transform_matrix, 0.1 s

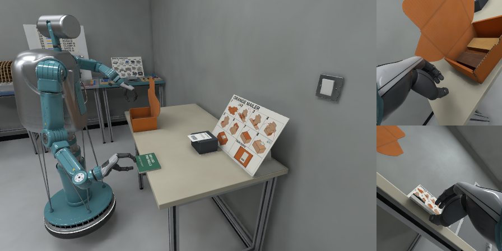R 374 -483 794, 93 5 -38, 38 2 93, 29, tips 15 24 124, 21 68 125, 4 68 125. L 444 202 914, 8 -2 -100, -96 26 -9, 24, tips 15 -28 124, 21 -66 126, 4 -67 126. Base. Camera 342 -1381 1366, 31 87 -40, 94 -33 1
right matrix: -0.051 0.375 0.926 0.374 0.999 0.016 0.049 -0.483 0.004 0.927 -0.375 0.794; gripper: 0.029; thumb: 0.015 0.024 0.124; index: 0.021 0.068 0.125; middle: 0.004 0.068 0.125
left matrix: -0.259 -0.962 0.085 0.444 -0.966 0.258 -0.021 0.202 -0.001 -0.087 -0.996 0.914; gripper: 0.024; thumb: 0.015 -0.028 0.124; index: 0.021 -0.066 0.126; middle: 0.004 -0.067 0.126
base: 0.000 0.000 0.000

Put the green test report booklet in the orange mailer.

right matrix: -0.051 0.312 0.949 0.373 0.999 0.013 0.049 -0.484 0.003 0.950 -0.313 0.787; gripper: 0.028; thumb: 0.015 0.025 0.124
left matrix: -0.259 -0.962 0.085 0.444 -0.966 0.258 -0.021 0.202 -0.002 -0.087 -0.996 0.914; thumb: 0.016 -0.027 0.124; index: 0.021 -0.067 0.126
